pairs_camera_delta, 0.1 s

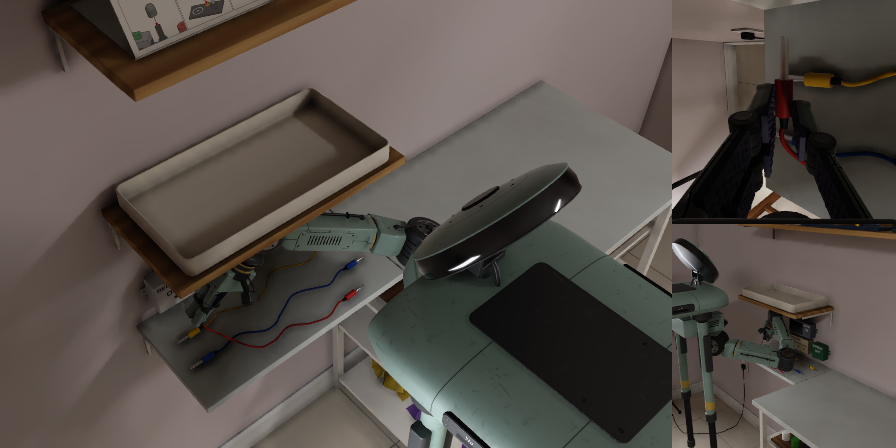R -286 189 1677, -58 72 39, 59 5 80, 13. Base. Camera 1412, 0 -70 -71

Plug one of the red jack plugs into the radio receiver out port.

position x=-6 y=-5 z=+4 rotation rx=+0.0 ry=+0.2 rz=+0.9 grip=-13 | base forward=+0 left=+0 turn_left=+0.0
